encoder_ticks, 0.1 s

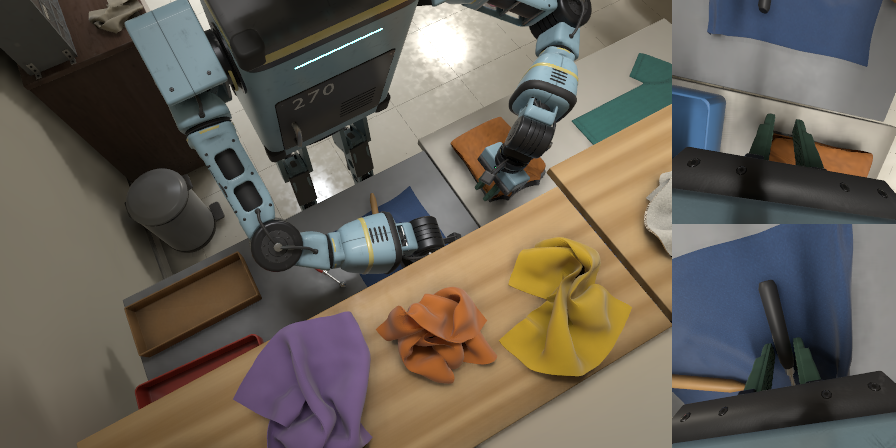R joints 71 5 -93 75 60 -77 -16, 416 27 18, 1 0 -100, 100 -1 1, 26. L joints 50 61 -60 118 68 -76 -40, 354 262 100, 0 -20 -98, -100 1 0, 25. Torso joints 498. Base. Camera 610 -234 1045, -35 13 -93, 47 88 -6
2857,2104,995,2897,2736,1168,1867,26,2614,2736,1363,3392,2826,1178,1595,25,498,0,0,2048

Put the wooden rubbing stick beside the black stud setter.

2870,2114,1002,2925,2745,1150,1866,33,2614,2736,1363,3393,2826,1178,1595,25,498,0,0,2048
